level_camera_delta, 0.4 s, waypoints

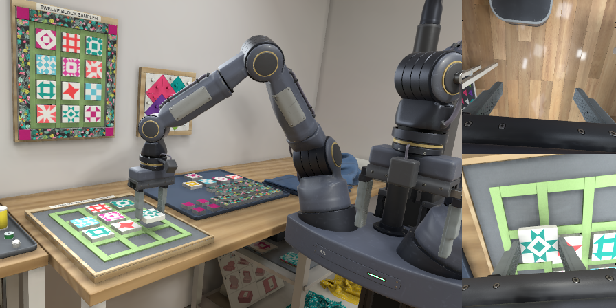R -180 353 903, 0 100 0, -70 0 -71, 56. L 267 192 499, 0 100 0, 70 0 -71, 110. Base. Camera 421, 2 19 98, 100 -9 0

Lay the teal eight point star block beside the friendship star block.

R498513437500499500495 L500500501500500500500 B500500501
